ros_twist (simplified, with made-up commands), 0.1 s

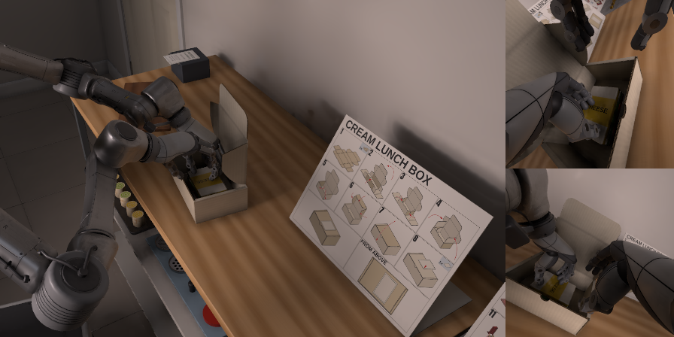R 620 -95 152, 33 21 -92, 93 9 35, 57, tips 13 14 134, 25 87 136, 7 88 135, -11 87 131. L 665 -10 58, 1 0 -100, -77 63 0, 40, tips 14 -23 134, 25 -79 135, 7 -79 135, -12 -80 131. Base. Camera 418 -1110 920, 26 75 -60, 94 -33 0

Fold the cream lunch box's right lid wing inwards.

right_twist: {linear: {x: -0.003, y: -0.001, z: -0.001}, angular: {x: 0.00, y: 0.00, z: 0.00}}
right_gripper: {position: 0.057}
right_thumb: {thumb_x: 0.000, thumb_y: 0.000, thumb_z: 0.000}
right_index: {index_x: 0.000, index_y: 0.000, index_z: 0.000}
right_middle: {middle_x: 0.000, middle_y: 0.000, middle_z: 0.000}
right_ring: {ring_x: 0.000, ring_y: 0.000, ring_z: 0.000}
left_twist: {linear: {x: 0.000, y: 0.000, z: 0.000}, angular: {x: 0.00, y: 0.00, z: 0.00}}
left_gripper: {position: 0.044}
left_thumb: {thumb_x: 0.000, thumb_y: 0.000, thumb_z: 0.000}
left_index: {index_x: 0.000, index_y: 0.000, index_z: 0.000}
left_middle: {middle_x: 0.000, middle_y: 0.000, middle_z: 0.000}
left_ring: {ring_x: 0.000, ring_y: 0.000, ring_z: 0.000}
cmd_vel: {linear: {x: 0.000, y: 0.000}, angular: {z: 0.00}}
